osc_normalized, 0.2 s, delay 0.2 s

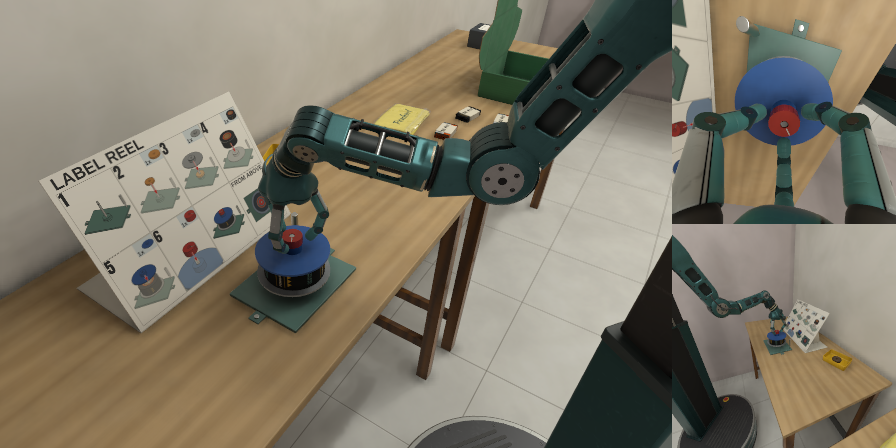R 370 363 123, 0 0 -100, -95 -33 0, 48, tips 0 -33 152, 28 16 153, -28 16 152. Base. Camera -298 531 687, 73 -28 -62, -35 -94 1

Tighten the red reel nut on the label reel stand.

[0.000, 0.000, 0.000, 0.000, 0.000, -0.035, 0.76, 0.000, 0.004, 0.000, -0.004, -0.005, -0.002, 0.010, -0.005, -0.003, 0.000, 0.000, 0.000]
